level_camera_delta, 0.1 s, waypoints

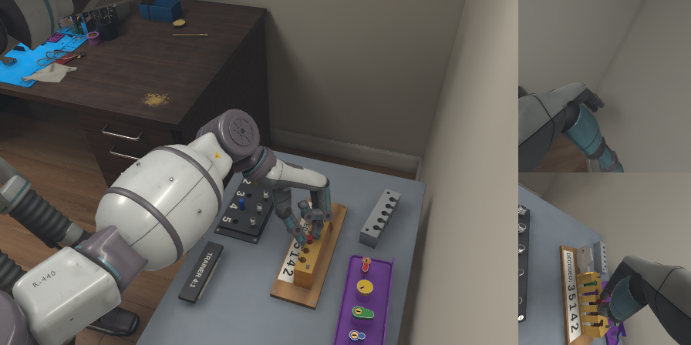R 54 711 545, 16 88 -44, 93 2 36, 0, tips 20 42 153, 24 71 155, 9 55 84. L 45 346 1106, 67 57 -48, -49 -14 -86, 119, tips 21 13 152, 30 -130 154, 6 -130 154. Camera 1642, -4 71 71, 100 6 0

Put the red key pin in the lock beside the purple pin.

R500500500500500500499t500499500i500501500m500500499 L500499500500500500500
